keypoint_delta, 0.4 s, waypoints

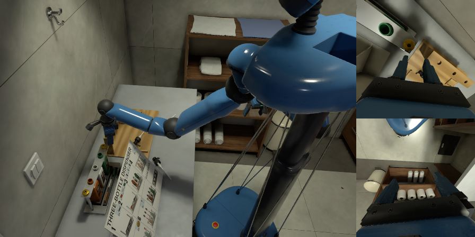R 473 1020 1179, -14 97 20, -97 -9 -22, 94. L -326 979 912, -9 99 7, -35 -10 93, 40. Base. Camera 1979, 2 67 74, 100 -2 0

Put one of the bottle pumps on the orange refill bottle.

R500500500 L552519531439480502495504538 B500500500
